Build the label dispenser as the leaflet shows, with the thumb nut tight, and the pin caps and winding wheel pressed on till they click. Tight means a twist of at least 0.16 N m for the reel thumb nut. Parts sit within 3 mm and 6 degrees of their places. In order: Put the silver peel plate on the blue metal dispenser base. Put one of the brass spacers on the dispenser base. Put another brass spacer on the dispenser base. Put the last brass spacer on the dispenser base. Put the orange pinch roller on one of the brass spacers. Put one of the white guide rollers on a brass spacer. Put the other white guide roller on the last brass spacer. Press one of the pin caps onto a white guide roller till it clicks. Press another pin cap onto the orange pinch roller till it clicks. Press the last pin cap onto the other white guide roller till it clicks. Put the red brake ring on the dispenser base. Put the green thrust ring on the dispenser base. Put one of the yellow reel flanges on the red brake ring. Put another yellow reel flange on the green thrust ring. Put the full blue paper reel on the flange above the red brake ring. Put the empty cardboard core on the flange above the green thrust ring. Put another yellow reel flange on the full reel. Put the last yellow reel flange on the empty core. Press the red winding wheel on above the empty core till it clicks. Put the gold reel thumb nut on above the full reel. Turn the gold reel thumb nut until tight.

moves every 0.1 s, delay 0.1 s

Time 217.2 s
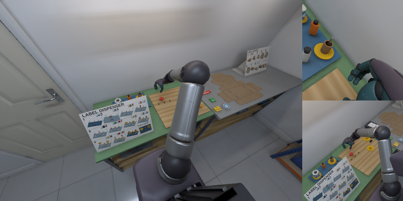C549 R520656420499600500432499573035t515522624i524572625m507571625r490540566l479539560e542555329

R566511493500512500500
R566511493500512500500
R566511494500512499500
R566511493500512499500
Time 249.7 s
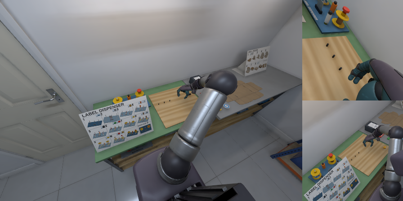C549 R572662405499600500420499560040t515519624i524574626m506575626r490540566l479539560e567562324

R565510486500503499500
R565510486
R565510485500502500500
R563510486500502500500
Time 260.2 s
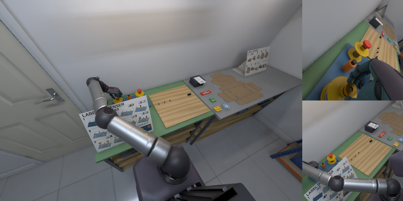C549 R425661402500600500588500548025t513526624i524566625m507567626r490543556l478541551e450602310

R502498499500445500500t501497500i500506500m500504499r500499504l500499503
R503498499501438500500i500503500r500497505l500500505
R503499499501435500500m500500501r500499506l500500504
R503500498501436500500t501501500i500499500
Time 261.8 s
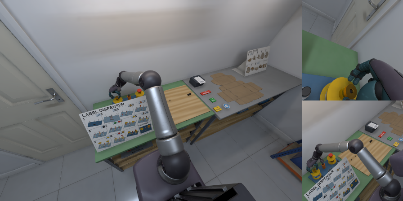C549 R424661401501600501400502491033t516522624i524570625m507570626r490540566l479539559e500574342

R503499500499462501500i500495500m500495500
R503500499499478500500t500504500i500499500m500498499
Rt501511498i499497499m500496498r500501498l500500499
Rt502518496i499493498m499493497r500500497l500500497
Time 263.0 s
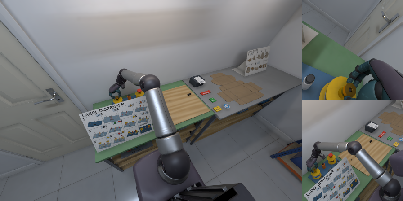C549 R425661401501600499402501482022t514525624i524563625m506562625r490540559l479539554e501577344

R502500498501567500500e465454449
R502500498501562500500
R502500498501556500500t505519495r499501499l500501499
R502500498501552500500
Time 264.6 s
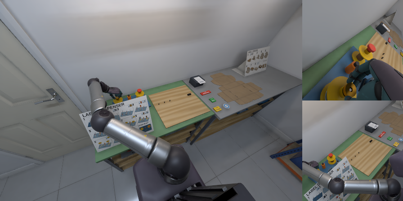C549 R426661402500600500586500551022t513526624i524564625m506564625r490543556l478541551e449601309

R499499498500478500500t501496500i500504500m500503500e488489473
R499499498499460500500t502495500i500507500m500506499r500499501l500499501
R500499498500447500500t501497500m500506499r500500503l501498503
R501499498500439500500t501500500m500505499r500499504l501498505
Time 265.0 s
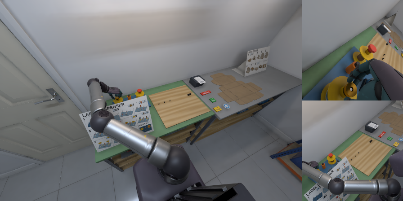C549 R425661402500600500578500563031t513522624i524568625m506568626r490543556l478541551e447599304

R502499498501436500500t501501500m500502500r500497504
R502500498501436499500m500500501r500498505
R502500498501439500500r500500504l500500502
R501500498501443500500m500499500r500500504
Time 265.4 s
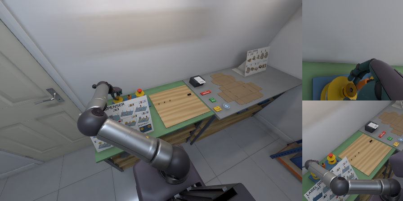C549 R426661402500600498515502599035t515522624i524572625m506573625r490540562l479539556e451579296

R500498498501447501500r500500502l500500502
R499497498501449501500r500500502e575467560
R498495499501449501500r500500501l500500502
R498495499501448501500
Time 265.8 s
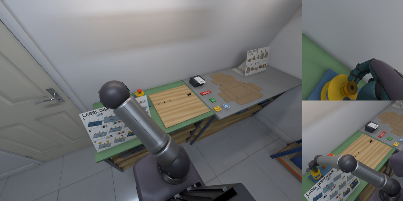C549 R426662402501600498451502587034t515522624i524572625m506571625r490540565l478539558e474561313

R499495500501442502500
R500495501500437503500
R501495502500433503500e537544552
R502496502500434503500t500504500i500495500m500495500
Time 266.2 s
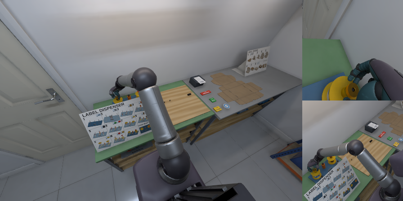C549 R425662401502600499407502538034t515522624i524572625m506571625r490540566l478539560e496564334

R502497501500439502500
R502499500499445501500t500499500i500495500m500495500
R502499500499455501500i500494500m500495500
R502500499499472500500t500503500i499499500m500499500
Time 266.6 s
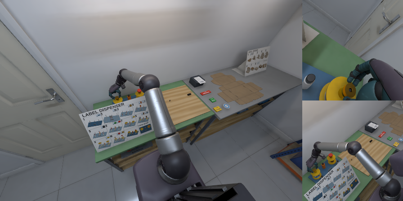C549 R425661402500600501406501465028t515523624i524567625m506567625r490540566l478539560e498582346

R503500499500487500500t501510499i499497499m500498499r500500498l501500499
Rt501517497i499494498m500495498r500500497l501500497
Rt501514497
Rt501514497i499491498m500493498r500500497l501500497
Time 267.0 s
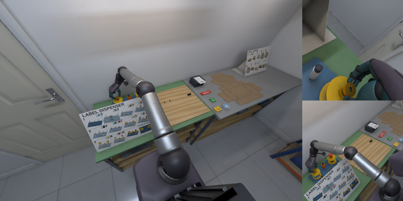C549 R425661402500600500418500443023t515526624i524565625m506565625r490540564l479539558e494592348

R501499498500506500500t501514496r500500497
R501499499500521500500l501500498
R501499499500536500500t502516496r500500497l500500498
R501499499500548501500m499493498l500500498
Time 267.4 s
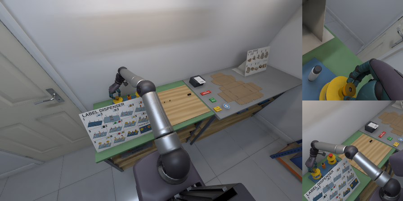C549 R425661401501600500413500450022t514526624i524564625m507564625r490540561l479539555e496589348

R501499499500557501500t503518495i499491497m499493497r500501497l500500498
R502499498500564500500t503520494m499492497l500501498
R501500498500567499500t504521494i498491497
R502500498501565500500r499501498e452463445
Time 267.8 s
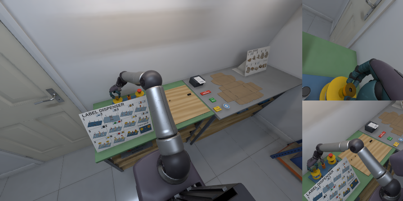C549 R425661402501600499401501513022t513526624i524563625m506563625r491541558l479539553e501569339

R501500498501558500500m500491496l500501499
R501500498501553500500
R501500498501550500500
R501499498501549499500i499489497r500502499l500501500
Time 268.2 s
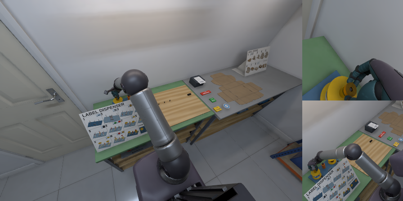C549 R425661402500600499435501576022t513527624i524564625m506564625r490542556l478541551e483559320

R500499498501549499500
R500498499501553499500
R499498499501559499500
R498498499501564498500
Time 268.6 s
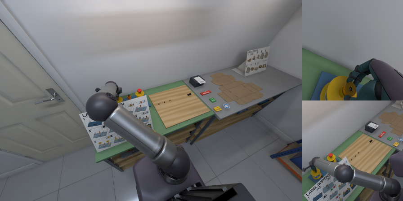C549 R426661402499600498491501600022t515527624i525564625m506564625r490543556l478542551e458571300

R498498498501566498500
R498498498501562498500
R499498498501555498500
R499498498500548499500t505516496i498492498m500492498
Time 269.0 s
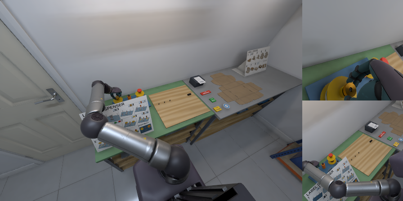C549 R426661402499600500563501578022t513527624i524563625m506564625r490543556l478542551e446594299

R500499498500531499500t502506499i499497499m500497499
R500499498500512499500t501499500i500501500m500500499
R499499499499487500500t501497500i501503500m500502499
R499499498499467500500t501495500i500505500m500504500e486481461
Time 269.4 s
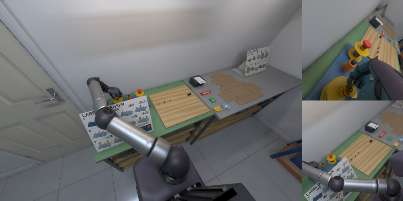C549 R426661402500600501589500545024t512526624i524564626m506565625r490543556l478542551e450603311

R500499498499452500500t501495500i500507500m500505500r500499502l500500502
R501498498500442500500t501498500i499505500m500505500r500498506l501498505
R502499498501437500500r500498504l500499503
R503500498501436500500t501501500m500501500r500498506l501498505
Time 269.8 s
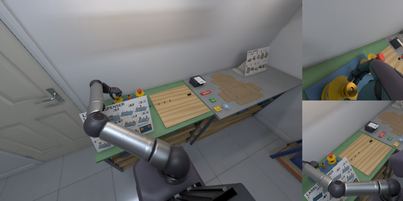C549 R425661402499600499558502582035t514521624i524571626m506571625r490542558l478541553e447593298

R502501497501438500500r500499505
R501500498501442500500m500499500l501499504
R500499498502446500500r500500502
R500497499502448501500r500500501
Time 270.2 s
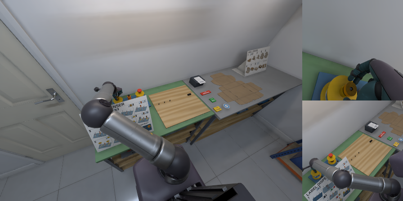C549 R426662402500600498487502599035t514522624i524572626m506572625r490540565l479539558e458571301

R499496499501449501500r500500501
R499494500501449501500e576491562
R499494500500445502500e569508560
R499494500500439502500
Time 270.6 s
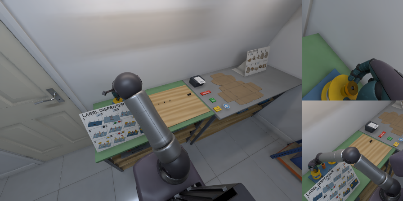C549 R426662401502600499432502573034t514522624i523572626m506571625r490540566l479539559e483560321

R500495501500434502500i500499500
R501496502500433503500t501502500i500497500m500498500
R503497502499437502500t501505500i500494500m500496500
R503498501499443502500t501500500i500494500m500496500
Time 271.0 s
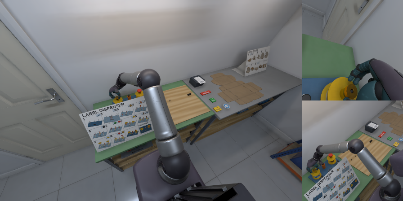C549 R424661401502600501400502506034t515522624i523571626m506571625r490540566l479539559e499570339

R502499500499450501500t499500500i500494500m500496500
R502499499499465501500t499499500i500496500m500496501
R503500499m500496501
Rt500507499i500496499m500499499
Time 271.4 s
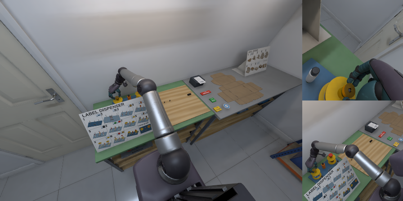C549 R425661401500600500415500448028t515522625i524564626m506566625r490540566l479539559e495590348

Rt501513497i499493497m500497497r500500497l500500498
Rt501513497i499493498l501500497
Rt501512497i499492497m500496498r500500497
Ri499492498r500500497l501501497
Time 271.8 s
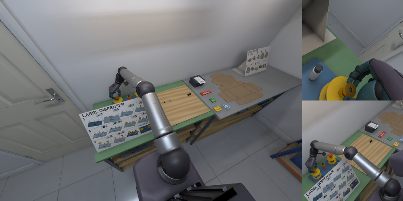C549 R425661401500600500418500443023t515525624i524564625m506564624r490540564l479539558e494593348

R502498499t501513497i499490497m499495499r500500497
Rr500500497l500500498
Rt501514497m500494499r500500497l500500498
Ri498490497l500500498
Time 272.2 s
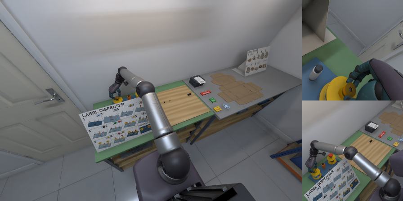C549 R425661401500600500418500443023t515526624i524563625m506564624r490540560l479540555e494593348

Rm500495498r500501497l500501498
Rl500501498
hold
R502498499500507500500
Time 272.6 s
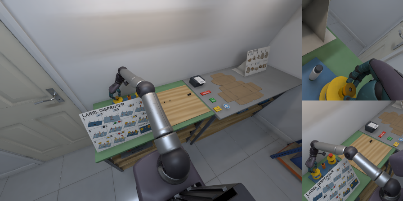C549 R425661401500600500418500443022t515526624i524563625m506563625r490541557l479541552e494592348

R502498499500522500500r499502499l500501499
R502498499500537500500
R502498499500549500500
R502499499501558500500t504516496i498489497m500494498e508442470
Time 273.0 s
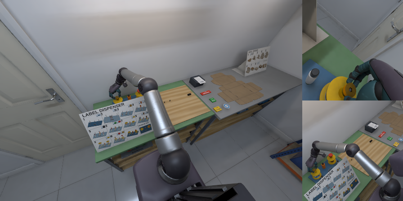C549 R425661401500600500407500462022t514526624i524563625m506564625r490542556l478542551e499584347

R502499499501565500500t504519495m500493498
R502499499501568500500m500493497
R503499498500564500500t505519495i498489496
R502500498501558500500i498488496m499492497
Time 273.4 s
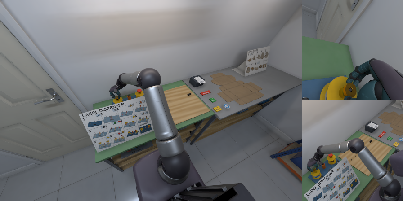C549 R425661402501600499406501535022t513526624i524563626m506564625r490543556l478542551e498564334

R502500498501552500500
R502499498501550500500
R502499499501549500500
R501499499500550499500
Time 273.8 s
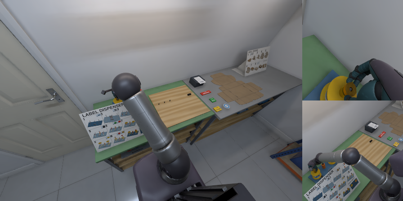C549 R426661402500600499448501586022t514527624i525564626m506564625r490543556l478542551e476560315

R500498499501554499500
R500498498501559498500
R499497498501564498500
R499498499501566498500e474573509
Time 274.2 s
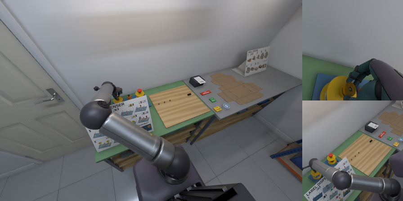C549 R426661402499600499511502599021t516527624i525564626m506563625r490543556l478542551e452577296

R499498499501562498500
R499498498501556499500
R500498498500547499500t504513497i498492498m500496499
R500498498500529499500t502503499i499498499m500498499
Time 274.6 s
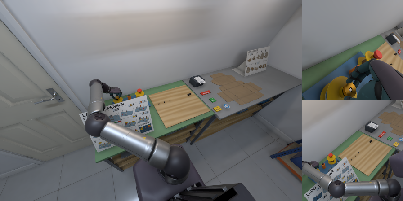C549 R426661402499600500576501565022t513526624i525563626m505564625r490543556l478542551e447598303

R500499498499508499500t501498500i500501500m500501500
R500499498499483500500t501497500i500503500m500503500
R500499498499464500500t501495500i500506500m500505500
R501499498500450500500i500508499m500506499r500498503l500499501e487467448
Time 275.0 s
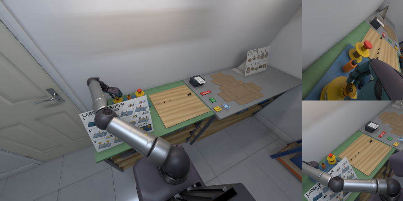C549 R426661402500600500586500551026t514524624i525565626m505566625r490543556l478542551e449602309

R502499498501441500500t501499500i500505500m501505500r500498506l501498505
R502499498501436500500i499502500m501502500r500499505l500498504
R503500498501436500500r500500503l501498504
R502501498501439500500r500500502l500499505
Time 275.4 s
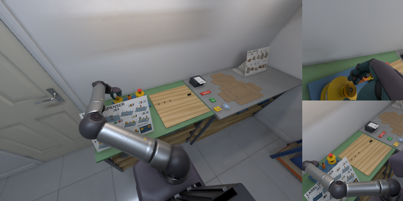C549 R426661402499600499537501593035t515521624i524572626m506572625r490541561l478540555e447587295

R502501499501443500500r500500502l501500504
R500499498501446500500r500500502
R500497498501448501500r500500502
R499495499501449501500r500500502
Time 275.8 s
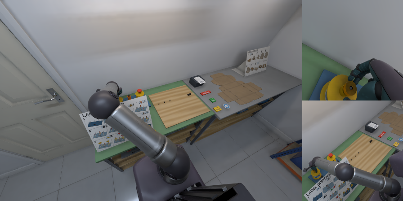C549 R426662402501600498468502595034t515522624i523571626m506571625r490541563l479539559e465565306

R499495500501449502500
R499495500500444502500e568511560
R499495501500438502500r500499501
R500495501500434503500
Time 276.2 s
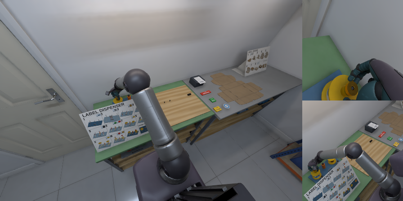C549 R425662401502600499418502558034t515522624i523571626m506571625r490541565l479539559e490561327

R501496501500433503500t500504500i500495500m500496500
R503497501499438502500
R503498501499444501500t500501500i500495500m500495500
R503499500499453501500t500499500i500494500m500495500
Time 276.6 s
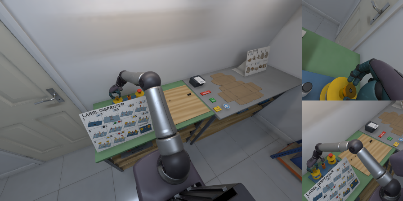C549 R425661401501600501401501483030t515523624i524568626m506569625r490540566l479539559e500576343

R503500499499469501500i500496500m500495500
Rt500505499i500498499m500499499
Rt501513497i499495498m500497498r500501498l500500498
Rt502520495i499491497m500494497r500500497
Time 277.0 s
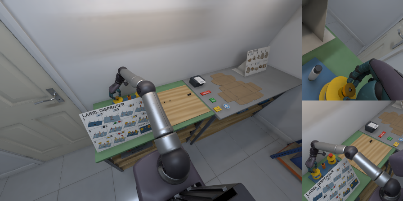C549 R425661401500600500417500444026t515524624i524565626m506564625r490540566l479539559e495592348

Ri499490497m499492497r500500497l501500497
R501499499500503500500t502518496i499489497m499491497r500500497
R501499499500517500500i498489497r500500497l501501498
R501499499500533500500t502518495r500500497l500500498
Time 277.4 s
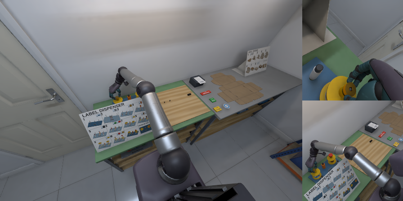C549 R425661401500600500417500444022t515527624i524564625m506564624r490540563l479539556e495592348

R502499499500546500500r500500497l500500498e519444481
R502499499500556500500
R502499499500563500500r500501497l500501498
R502500498501567500500
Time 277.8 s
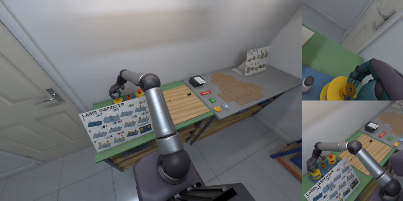C549 R425661402500600499401500489022t514527624i524564625m506564624r490540559l479540554e500575343

R502500498501566500500
R502500498501560500500r500501499l500501499
R502500499501554500500
R502500499501550500500
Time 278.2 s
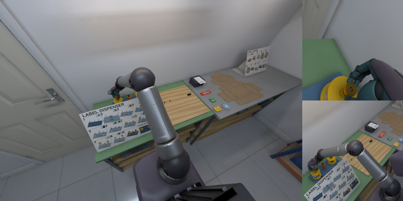C549 R425661402500600499422501563022t513527624i524564625m505564625r490541557l478541552e490560326

R502500499501549499500t504517495r499501499l500501499
R501499499500549499500
R501499499500552499500
R500498499501558499500e436572454
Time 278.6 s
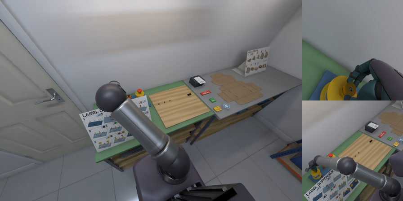C549 R426661402499600499472501596022t515527624i524565626m506564625r490542556l478542551e465565305

R499498499501563498500
R499498499501566498500
R499499498501563498500
R500499498501557498500
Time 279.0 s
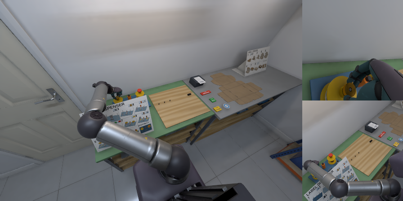C549 R426661402498600499543502590022t515526624i524564625m505563624r490542556l478542551e447589295

R500499498500551498500t502516496i499492498m500494498r500501500
R500499498500535499500t501507499i499497499m500497499
R501499498499515499500t501499500i500501500m500500499r500499500
R500499498499490500500t502497500i500503500m500502500r500499500
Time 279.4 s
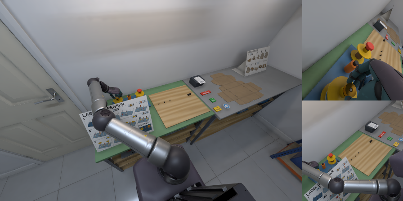C549 R426661402500600501588500548022t512526624i524564625m505564625r490543556l478542551e449603310

R500499498499468500500t502495500i500505500m500504500e486483462
R500499498500453500500
R501499498500443500500t500499500
R502499498501438499500i500503500m500502500r500500501l500499501
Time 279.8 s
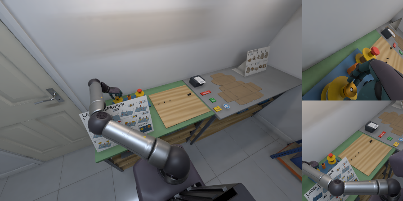C549 R425661402499600499572501569031t514522624i524568625m505568625r490542556l478542551e446598301

R503500498501436499500t501501500r500498503l501497503
R502500498501438500500m501502500r500499506l500499503
R502500498501442500500r500499504l501499505
R500499498501446501500r500500503l501499504
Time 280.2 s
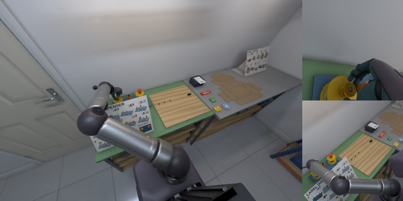C549 R426662402500600498505502600033t514522624i524571625m506570625r490540559l478540553e452577296

R499498498501448501500m500501500r500500502l500500503
R499496499501449501500r500500502l500500502
R499495500501449501500r500500502l500500502
R499494500501445502500r500500502e571505561
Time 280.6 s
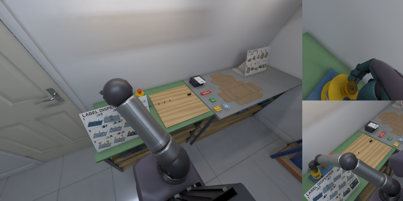C549 R426663401502600498445502583034t515522624i524571625m506571625r490540563l478540558e476561315

R499494501500440502500r500500502
R500495501500435503500
R501496502500433503500i500499500m500499500r500500501l501500501
R503497501499436502500t500504500i500495500m500496500
